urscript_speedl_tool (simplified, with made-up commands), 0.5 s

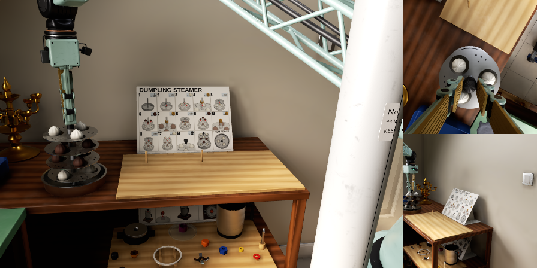R -418 300 1029, 0 100 0, 47 0 -88, 32. Camera 546, 1 32 95, 100 -3 0

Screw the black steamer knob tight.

speedl(in_tool([-0.002, 0.000, -0.002, 0.01, 0.00, 1.53]), a=5)
rq_move(224)
